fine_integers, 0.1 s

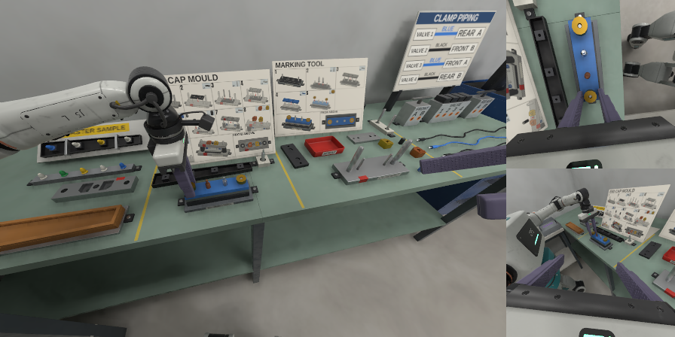R 314 -265 256, 18 86 -47, 84 -38 -38, 128. L 447 188 64, 0 0 -100, -97 -25 0, 37. Base. Head 2 44. Camera 152 3 426, 72 3 -70, 3 -100 0
31384,-26478,25586,-19389,-9563,-8059,12800,44663,18805,6401,24861,-19177,40,3676,0,0,0,350,7690

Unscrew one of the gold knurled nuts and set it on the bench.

31381,-26483,25567,-19390,-9563,-8055,12800,44686,18774,6424,19714,-24478,-10,3676,4,1,0,344,7689
